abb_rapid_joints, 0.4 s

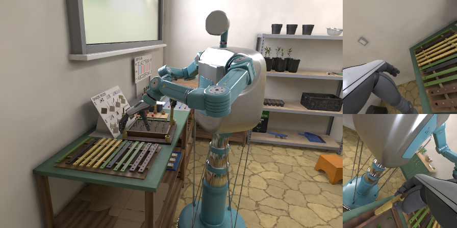R joints -1 64 -5 136 95 -82 -57, 241 -244 1029, 0 -2 -100, -20 98 -2, 12, tips 14 36 125, 22 64 127, 4 62 126. L joints 70 49 -74 111 43 -75 63, 515 211 1052, 0 0 -100, -100 0 0, 96, tips 15 12 123, 21 -106 124, 4 -106 125. Torso joints 417. Base. Camera 584 1203 1456, -22 -92 -32, -98 22 3
T_ROB_R: MoveAbsJ [-1.1,64.2,-5.3,135.7,95.2,-81.8,-57.0], vmax, fine, tool0;
T_ROB_R: g_MoveTo 11.6;
T_ROB_R: Set_thumb [14.1,36.3,124.8];
T_ROB_R: Set_index [22.3,64.0,127.1];
T_ROB_R: Set_middle [4.0,61.8,125.9];
T_ROB_L: MoveAbsJ [70.0,49.2,-74.2,110.8,42.9,-74.8,62.6], vmax, fine, tool0;
T_ROB_L: g_MoveTo 96.0;
T_ROB_L: Set_thumb [15.2,12.0,123.1];
T_ROB_L: Set_index [21.2,-105.7,124.2];
T_ROB_L: Set_middle [4.1,-106.2,125.3];
Set_torso [417.0];
Set_base [0.0,0.0,0.0];

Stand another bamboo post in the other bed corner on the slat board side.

T_ROB_R: MoveAbsJ [27.9,44.0,-31.9,127.5,87.1,-93.2,-51.7], vmax, fine, tool0;
T_ROB_R: g_MoveTo 0.0;
T_ROB_R: Set_thumb [14.6,47.8,121.0];
T_ROB_R: Set_index [21.4,57.6,125.5];
T_ROB_R: Set_middle [4.1,56.4,123.6];
T_ROB_L: MoveAbsJ [70.0,49.3,-74.2,111.0,42.9,-74.9,62.7], vmax, fine, tool0;
Set_base [-0.2,-0.1,0.0];
